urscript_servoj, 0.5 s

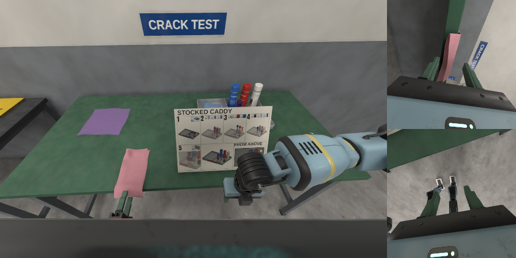R joints 88 40 -110 131 -115 75 95, 276 -148 103, 1 1 -100, 1 -100 -1, 59. L joints -17 34 -34 98 -107 -49 42, 316 280 0, 100 3 -2, 2 -1 100, 57. Torso joints 516. Base. Head 0 46. Camera 94 0 642, 70 0 -72, 0 -100 0
servoj([1.5361, 0.7000, -1.9282, 2.2834, -1.9990, 1.3104, 1.6569]) # right
rq_move(119) # right
servoj([-0.2888, 0.5925, -0.5926, 1.7097, -1.8716, -0.8499, 0.7275]) # left
rq_move(123) # left
set_torso([0.516])
set_base([0.000, 0.000, 0.0000])
set_head([0.0017, 0.7986])

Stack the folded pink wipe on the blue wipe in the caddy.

servoj([-0.2981, 0.5968, -0.5846, 1.7322, -1.8592, -0.8424, 0.7100]) # left
rq_move(185) # left
set_head([-0.0001, 0.7986])
